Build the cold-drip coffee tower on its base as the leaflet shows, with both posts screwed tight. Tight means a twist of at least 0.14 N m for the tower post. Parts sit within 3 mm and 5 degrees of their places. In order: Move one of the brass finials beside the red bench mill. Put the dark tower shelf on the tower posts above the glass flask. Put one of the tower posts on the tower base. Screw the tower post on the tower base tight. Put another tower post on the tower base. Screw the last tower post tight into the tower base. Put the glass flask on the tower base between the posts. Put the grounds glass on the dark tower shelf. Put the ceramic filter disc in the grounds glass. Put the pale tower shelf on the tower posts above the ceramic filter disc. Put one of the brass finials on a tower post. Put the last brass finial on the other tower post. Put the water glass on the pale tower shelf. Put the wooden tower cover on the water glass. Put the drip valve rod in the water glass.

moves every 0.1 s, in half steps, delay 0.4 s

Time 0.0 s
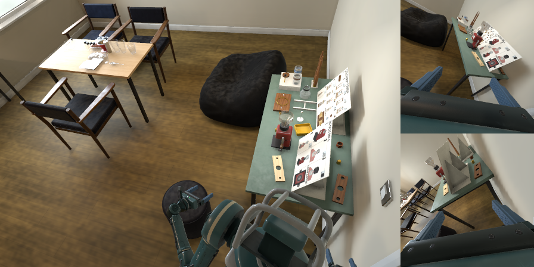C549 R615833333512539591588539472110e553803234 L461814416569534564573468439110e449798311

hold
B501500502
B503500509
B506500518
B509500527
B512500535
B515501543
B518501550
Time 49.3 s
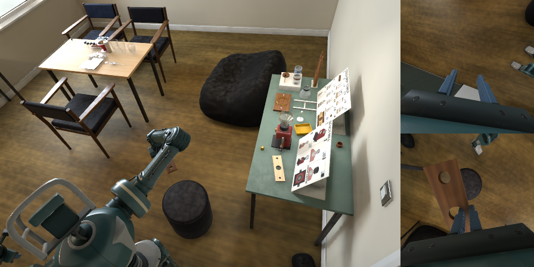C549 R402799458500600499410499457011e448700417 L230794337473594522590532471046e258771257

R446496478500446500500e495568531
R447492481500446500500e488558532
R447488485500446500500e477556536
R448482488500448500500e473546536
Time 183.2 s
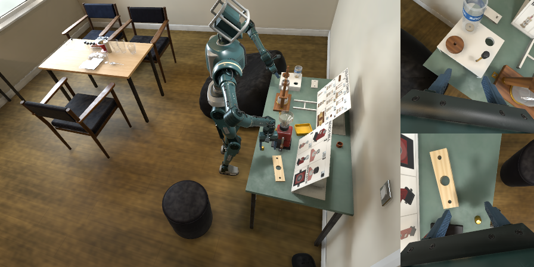C549 R563846498499598480400500504078e509745485 L613841683549587503509499400070e557757740

R540538465
R537536477
R532530488
R519518496
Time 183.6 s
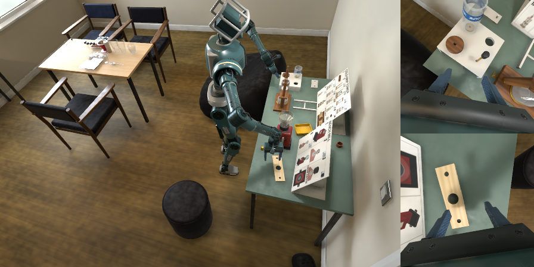C549 R569855481498598480400499506078e518750486 L613841683549587503509499400070e557757740

hold
hold
hold
hold
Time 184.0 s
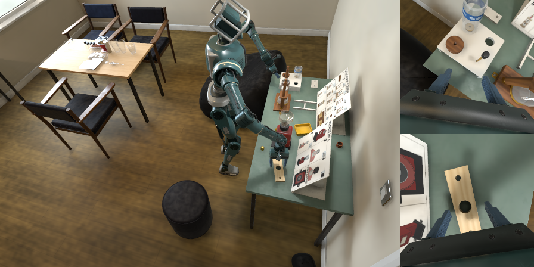C549 R577863477498598480400499506078e525755489 L613841683549587503509499400070e557757740

hold
hold
R501514498
R501530498
R501532498
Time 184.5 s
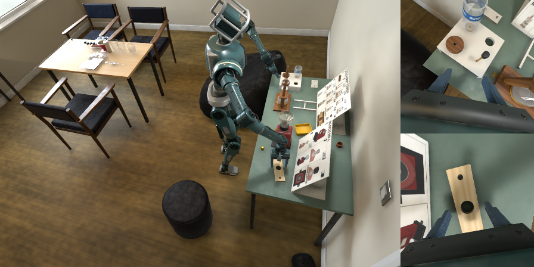C549 R577863477498598480400499506078e525755489 L613841683549587503509499400070e557757740

R499524497
R501512498
R500504500
hold
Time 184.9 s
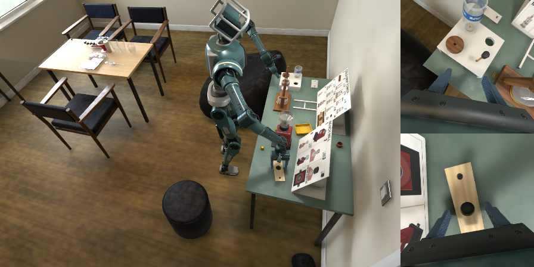C549 R577867477498598480400499506078e527757490 L613841683549587503509499400070e557757740

R500500500500500500460
R500500500500500500460
R500500500500500500460
R500500500500500500460
R500500500500500500460
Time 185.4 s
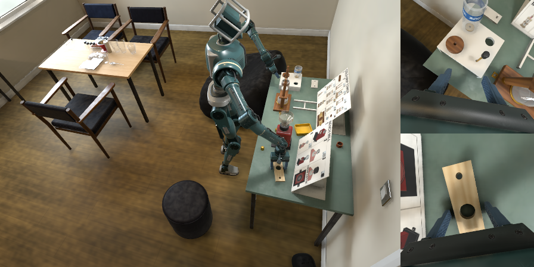C549 R577870477498598480400499506078e528759491 L613841683549587503509499400070e557757740

R500500500500500500490
R500500500500500500490
R500500500500500500490
hold
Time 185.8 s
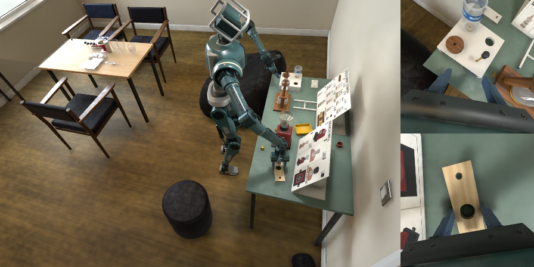C549 R577870476498598480400499506057e528759491 L613841683549587503509499400070e557757740

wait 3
R500486500
R500474500
R500470500
R500474500
R500484500
hold
hold
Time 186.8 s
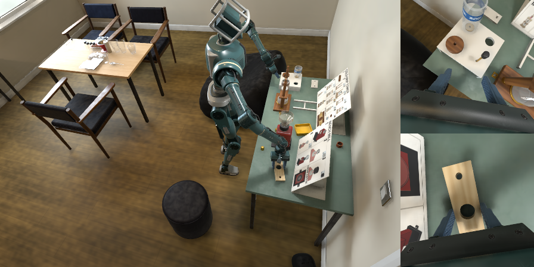C549 R577867476498598480400500506057e527757490 L613841683549587503509499400070e557757740

hold
R480494506
R459488513
R451480517
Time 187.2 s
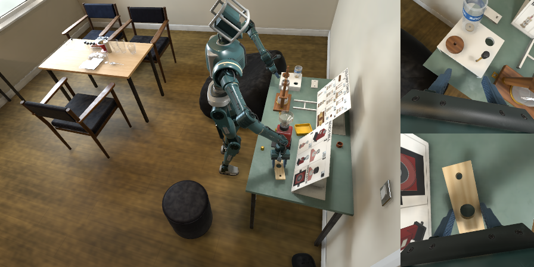C549 R577863476498598480400499506057e525755489 L613841683549587503509499400070e557757740

R454474525
R460466535
R465460544
R471456551502502501500
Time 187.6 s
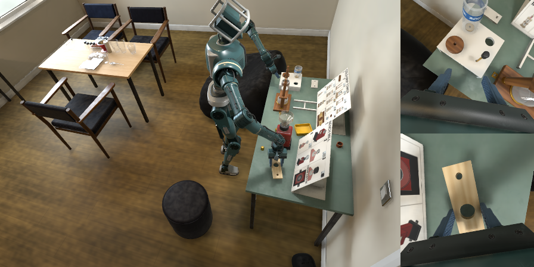C549 R570861479499598480400500506057e519752487 L613841683549587503509499400070e557757740

R477452557502504501500
R482446566500504500500
R486444570500504500500
R493442576500504500500
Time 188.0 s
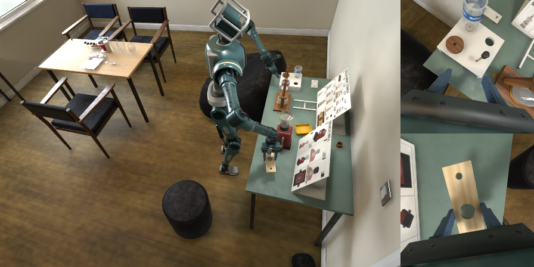C549 R562852488498598480400500506057e510746485 L613841683549587503509499400070e557757740

R499440581501506503500
R505440583
R508440585500504500500
R513440584500504500500e548500501
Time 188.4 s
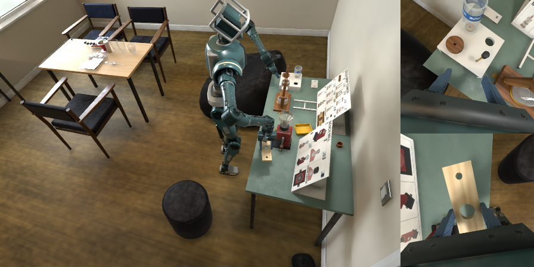C549 R559839504498598480400500509057e505743484 L613841683549587503509499400070e557757740

R517442586502504501500e561502505
R520442588500504500500
R520444588499506502500
R525446588
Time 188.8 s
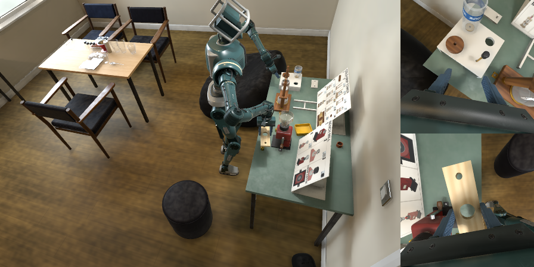C549 R560827520497598480401500513057e508744485 L613841683549587503509499400070e557757740

R527448586502504501500
R529450587502504501500
R532450586500504500500
R535452588500506500500
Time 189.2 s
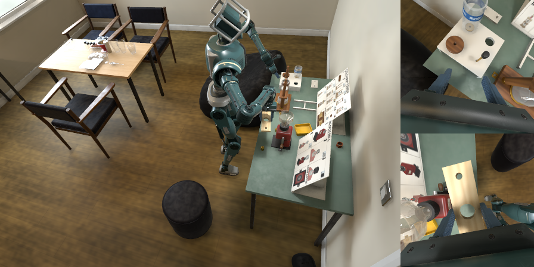C549 R564814539496598480401499516057e525745487 L613841683549587503509499400070e557757740

R537454589e591486567
R539456590500504500500e586468573
R542458589501504498500e577456578
R544460589501504498500e565448579
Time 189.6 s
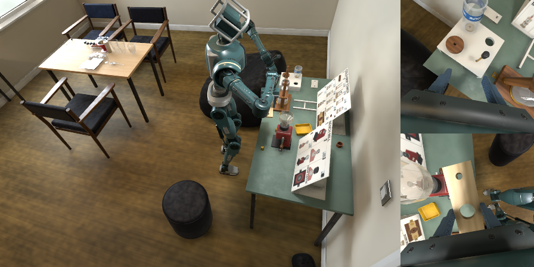C549 R571803559495598480402499519057e546745497 L613841683549587504509499400070e557757740

R544464587502504501500e556448586
R549466587502504501500e547464582
R551470586501504498500e542482589
R552476584501504498500e534488585
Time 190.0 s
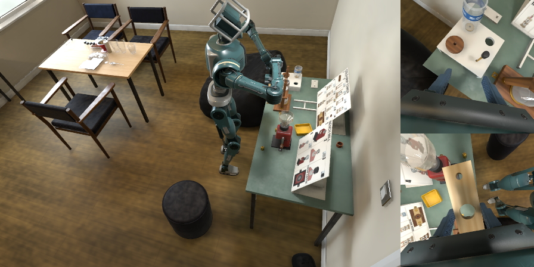C549 R581792581494598480403499523057e569736518 L613841683549587503509499400070e557757740

R552482580500504500500e527492582
R554488576501504498500e522494584
R553496572501504498500e515498579
R554502566
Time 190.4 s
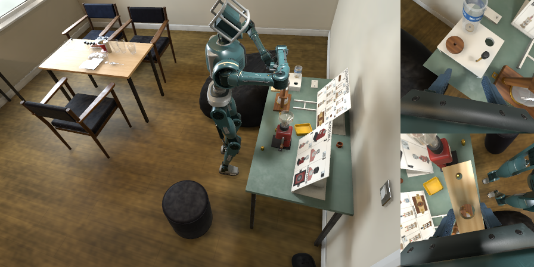C549 R590786598493598480403498526057e577731533 L613841683549587503509499400070e557757740

R552508560
R550518551501500498500
R547526543
R534530526
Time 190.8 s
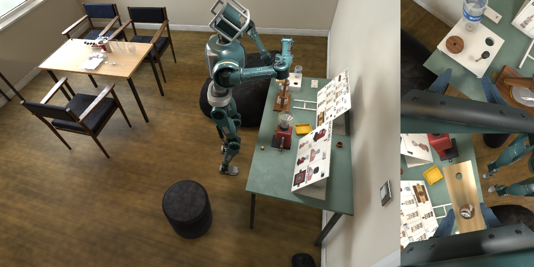C549 R603784617492598481404498529057e582729556 L613841683549587503509499400070e557756740

R522530514
R511520505
hold
hold
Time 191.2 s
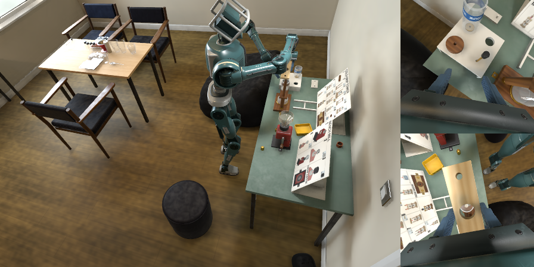C549 R611788627492598481405498530057e582732568 L613841683549587503509499400070e557756740

hold
hold
hold
hold
R501504498
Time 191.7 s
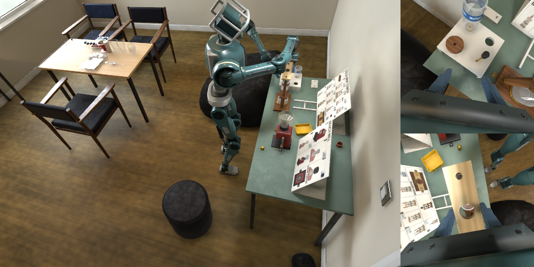C549 R613791628493598481404499529057e582734571 L613841683549587503509499400070e557756740

R501508498
R501512498
R500512500
hold
R500502500
hold
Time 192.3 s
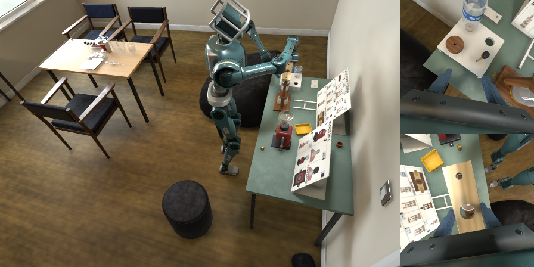C549 R614793628493598481404499529057e582735571 L613841683549587503509499400070e557756740

hold
R500508500
R500516500
R500518500
R500518500
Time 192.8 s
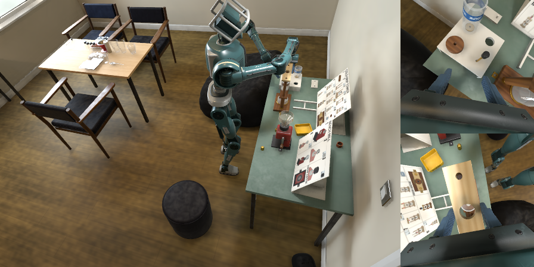C549 R614794627493598481404499529057e582736571 L613841683549587503509499400070e557756740

R500518500
R499516502
R499510502
hold
